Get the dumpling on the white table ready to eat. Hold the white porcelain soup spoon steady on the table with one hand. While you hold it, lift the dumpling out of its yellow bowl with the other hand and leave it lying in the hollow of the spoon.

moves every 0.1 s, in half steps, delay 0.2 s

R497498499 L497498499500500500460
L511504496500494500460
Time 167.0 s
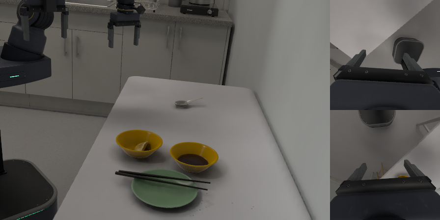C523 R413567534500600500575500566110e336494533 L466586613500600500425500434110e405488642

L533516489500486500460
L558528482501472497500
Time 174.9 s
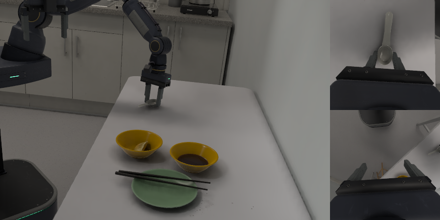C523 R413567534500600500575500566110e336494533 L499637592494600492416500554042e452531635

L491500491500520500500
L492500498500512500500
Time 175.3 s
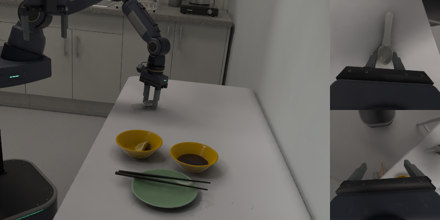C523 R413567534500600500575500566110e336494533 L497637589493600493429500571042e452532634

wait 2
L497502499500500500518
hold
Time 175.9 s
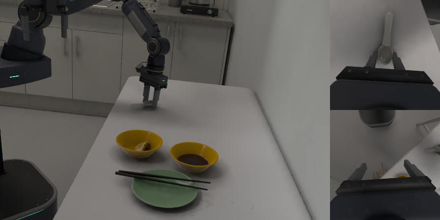C523 R413567534500600500575500566110e336494533 L497637589493600493430500572042e452532634

hold
hold
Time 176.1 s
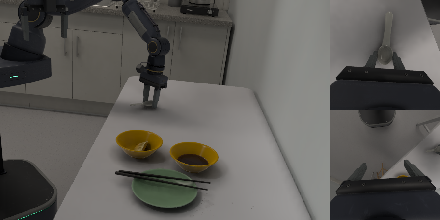C523 R413567534500600500575500566110e336494533 L496638589493600493430500572050e452532634

R496498502500500500460 L498496501
R496498502500500500460 L498488501
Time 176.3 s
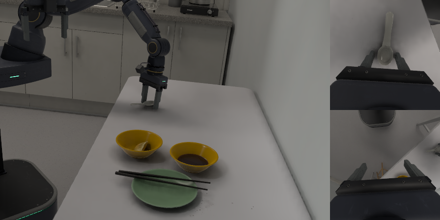C523 R413567534500600500575500566110e336494533 L496638589493600493430500572060e453532634

R496500500500500500460 L498480501
R497500499500500500460 L498466501
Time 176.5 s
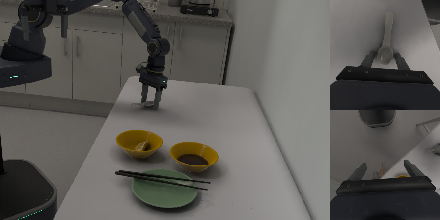C523 R413567534500600500575500566108e336494533 L496638589493600493430500572060e453532634

R500502500501502497460 L497456499500500500497
R511518508503506496460 L497450486
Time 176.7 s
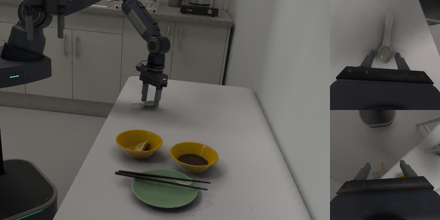C523 R413567534499600500575500566086e336494533 L496636589493600493430500572060e452531634

R525536516506514494500 L496454468500498500500
R547556527512526489500 L494458439497494499497
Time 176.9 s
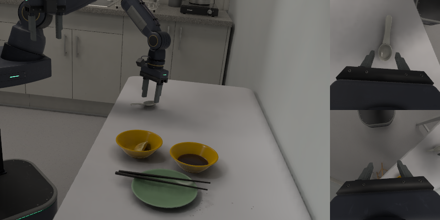C523 R414568534501600501576499565070e336494533 L496630589493600493430500572059e451528635

R560568535519536485500 L492462411493492499500
R569570542523544483500 L493464395490488499497
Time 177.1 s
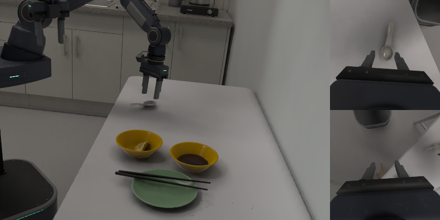C523 R418573536503600503580496560049e338495533 L496626584493600493429500571054e450526633

R572564545527548483500 L493472395488484500500
R574560548533550485500 L494474394487480500497
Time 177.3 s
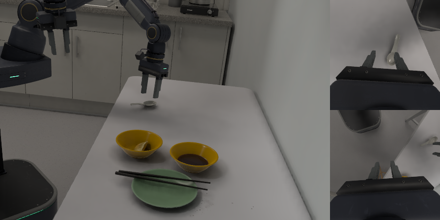C523 R425581540509599510588487547032e343498533 L496622574494599490427503568051e450525629

R576556547535552485500 L494476394487480500500
R579552548538554486500 L494478389484480500497
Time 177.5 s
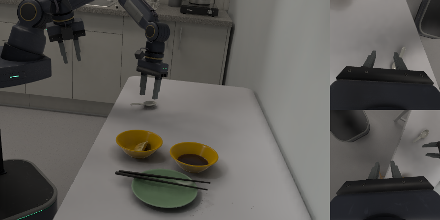C523 R433588545517597518593478529032e348502533 L495619562495599485423505563048e450526624

R575546546542550489500 L496480393484480500500
R572544545545548491500 L494480394485480501497
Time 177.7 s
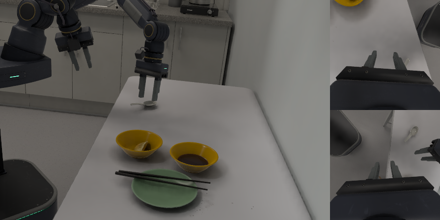C523 R442594551526593526596471506032e353506532 L495617550496598479418508556045e450527619

R573544542546548493500 L494482389483480502500
R570542541548546497500 L495484391483480502500
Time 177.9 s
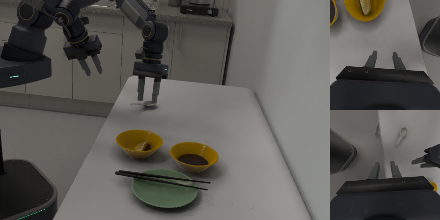C523 R450599555535587535594469484032e358512531 L494615538497596473414511549042e450529613

R573544542552544499500 L497488390481480503500
R572548540552540499500 L495494391481478503500
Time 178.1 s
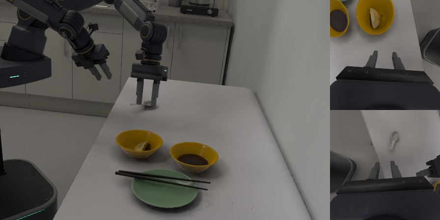C523 R458604560543580542588472463032e362518529 L494613526498595467410513542042e450531607

R570554541551538502500 L496502393481478503500
R558552535541528500500 L497514411486484503500
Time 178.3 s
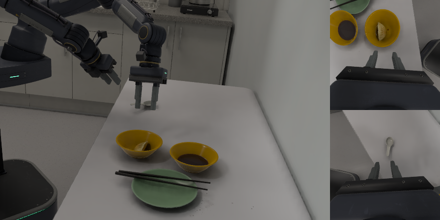C523 R466609564550571549581481445032e367527527 L494612515499592461407514534042e449535600

R540544528527516499500 L498526437490490503500
R524534519513508500500 L496528463494494501500
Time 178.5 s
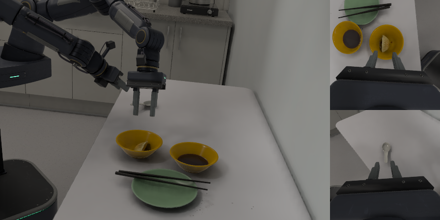C523 R474616569556563555573494432032e372538526 L493613503501590456404514526042e448540593

R513522511 L496522484
R504510507 L498512496
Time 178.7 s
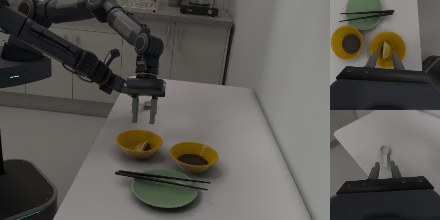C523 R478621571558558557570499429032e374547526 L493616497501588453403513522042e447545587

L497504499
hold
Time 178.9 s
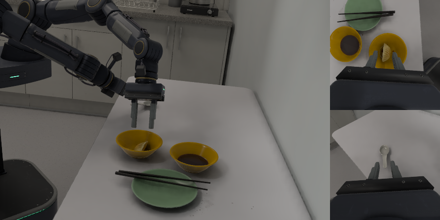C523 R479623572559558557570499428032e376551528 L493619496501588453403513522042e447548586

hold
hold
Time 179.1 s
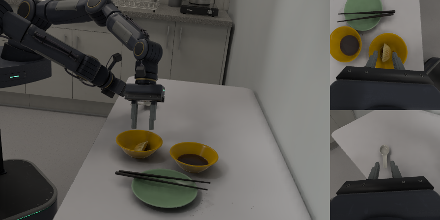C523 R479623572559558557570499428032e376552528 L493619496502588453403514522042e447548585

hold
hold
R496496500
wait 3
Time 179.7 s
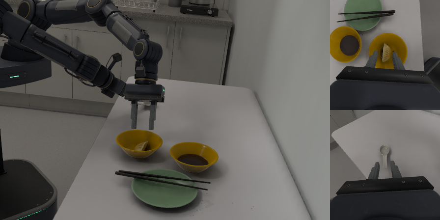C523 R479623572559558557570499428032e376551528 L493619496502588453403514522042e447548585

R504510507500500500497
R510524515
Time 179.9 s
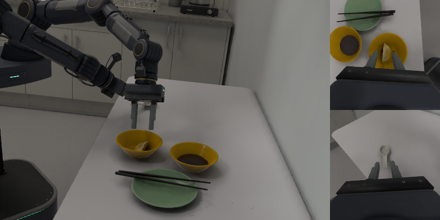C523 R479623572559558557570499428032e376551528 L493619496502588453403514522042e447548585

R512534518500502500500
R514536517
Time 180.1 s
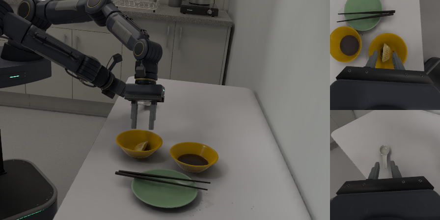C523 R480625573559558557570499429032e376552528 L493619496502588453403514522042e447548585

R513532516502500499497
R509524513
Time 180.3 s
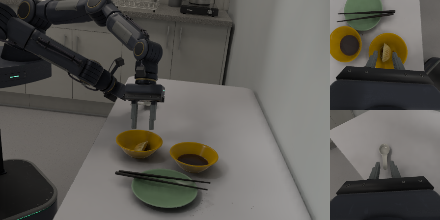C523 R481629575559558556569499428029e378556531 L493619496502588453403514522042e447548585

R505516509499502498497
R503510505
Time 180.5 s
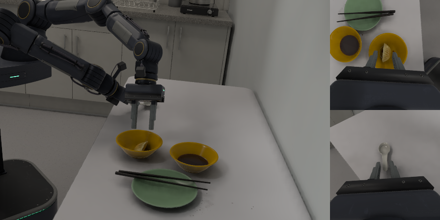C523 R483632576559557557570500428026e379561534 L493619496502588453403514522042e447548585

R501502502500500500500
R498500501
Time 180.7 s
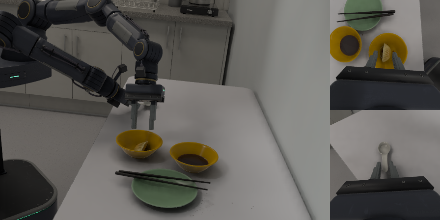C523 R484634577559557556569499428023e380563535 L493619496502588453403514522042e447548585

hold
R496498500500500500497
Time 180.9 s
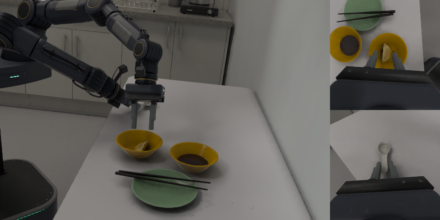C523 R484634577559557556569500428023e380564536 L493619496502588453403514522042e447548585

hold
R497498499500500500497
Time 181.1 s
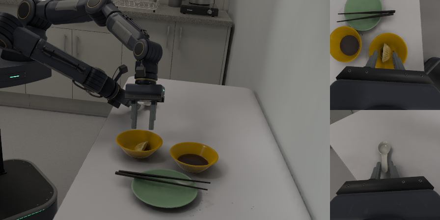C523 R484634578559558557569500428019e380564536 L493619496502588453403514522042e447548585

hold
R496498502500500500497
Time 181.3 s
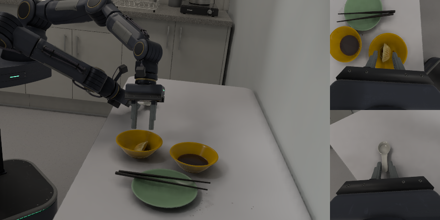C523 R484634577559558556569500428016e380564536 L493619496502588453403514522042e447548585

hold
R498496501499500498497
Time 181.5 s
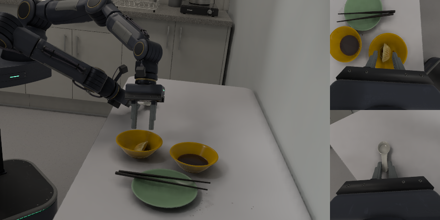C523 R484634577559558557569500428015e380564536 L493619496502588453403514522042e447548585

hold
hold
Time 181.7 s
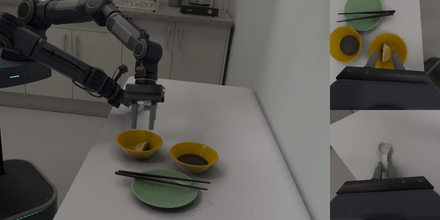C523 R484634578559558556569500428015e380564536 L493619496502588453403514522042e447548585

R496498500
hold
hold
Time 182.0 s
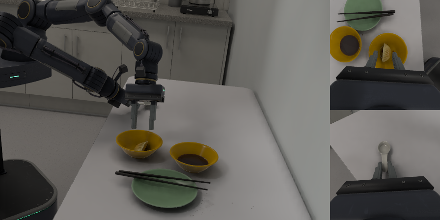C523 R484634578559558556569499428015e380564536 L493619496502588453403514522042e447548585

L496510500
L494524501
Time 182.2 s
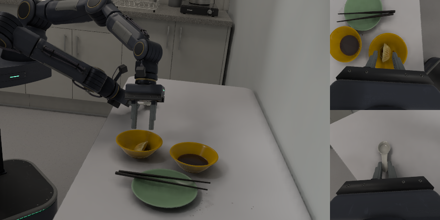C523 R484634578559558556569499428015e380564536 L493619496502588453403514522042e447548585

L495536498
L495536496499500498500
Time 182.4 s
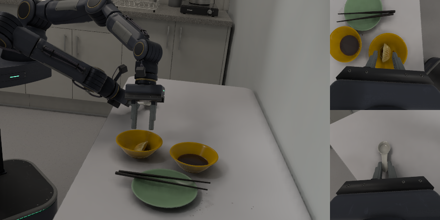C523 R484634578559558556569499428015e380564536 L493620496502588453403514522042e447549585

L495536496
L497534495499500498497
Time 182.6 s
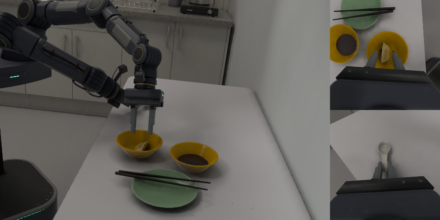C523 R484634578559558556569499428015e380564536 L493624496501588453403513522042e447551585

L499530494499500498496
L497524495
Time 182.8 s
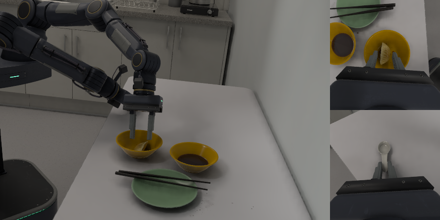C523 R484634578559558556569499428015e380564536 L493628495502588452403514522042e447554584

L496516497
L496510497
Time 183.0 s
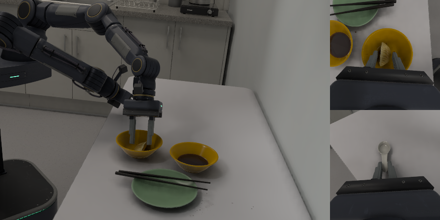C523 R484634578559558556569499428015e380564536 L493632494502588452404514522042e447557583

L497502499500500500497
hold
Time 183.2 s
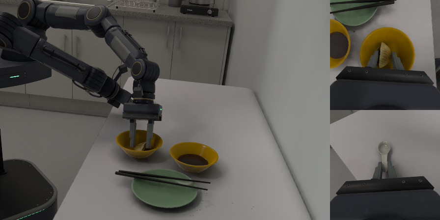C523 R484634578559558556569499428015e380564536 L493634494502588452404514522038e447558582

L496498502500500500497
hold
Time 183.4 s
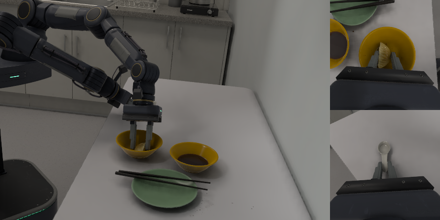C523 R484634578559558556569499428015e380564536 L493635494502588452404514522035e446559582

L498498501502500499497
hold
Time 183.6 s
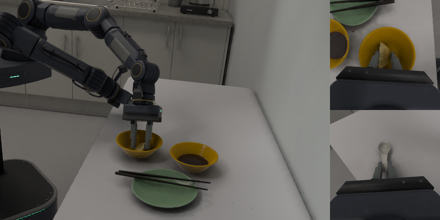C523 R484634578559558556569499428015e380564536 L493635494502588452404514522032e447559582

L496498500500500500497
hold
